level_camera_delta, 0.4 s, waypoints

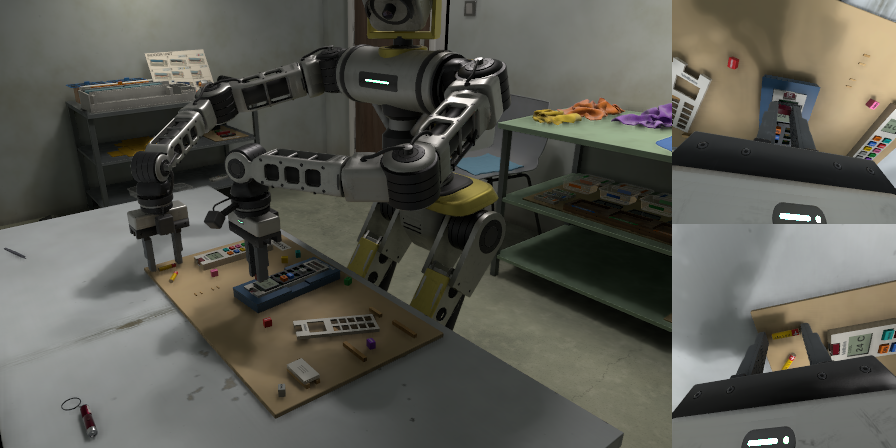R -377 508 1055, 0 100 0, 80 0 60, 47. L -155 465 912, 1 100 0, -61 1 79, 18. Base. Camera 1250, -1 38 93, 100 2 0

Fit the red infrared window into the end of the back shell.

R500500500 L489515498500494501495 B500500500
